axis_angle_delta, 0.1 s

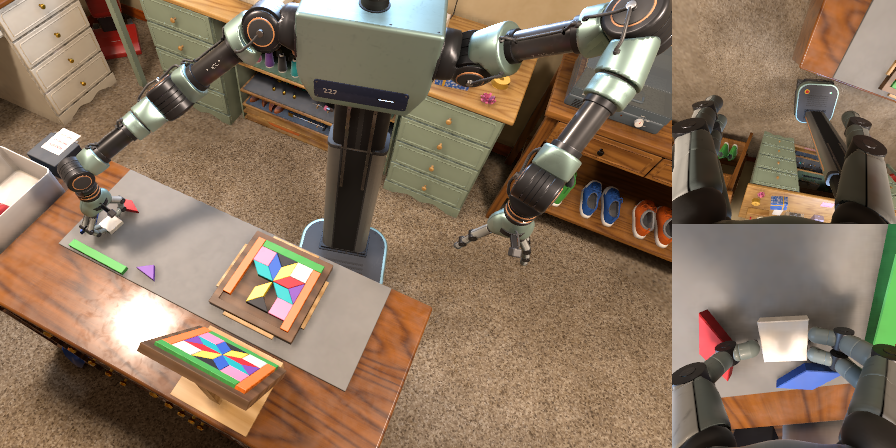R 371 -687 922, 0 0 -100, 93 -37 0, 47, tips 0 -33 129, 12 31 131, -12 32 131. L 411 361 1226, 0 0 -100, 0 -100 0, 126, tips 0 75 145, 12 -74 147, -12 -74 147. Base. Camera 966 54 2084, -54 -5 -84, -18 98 6

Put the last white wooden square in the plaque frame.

right position: 0.0 0.0 0.0; gripper: 4.3; thumb: 0.0 0.4 0.0; index: 0.0 -0.3 -0.1; middle: 0.0 -0.3 -0.1
left position: 0.0 0.0 0.0; rotation: -0.92 -0.40 -0.01 0.1
base: 0.0 0.0 0.0
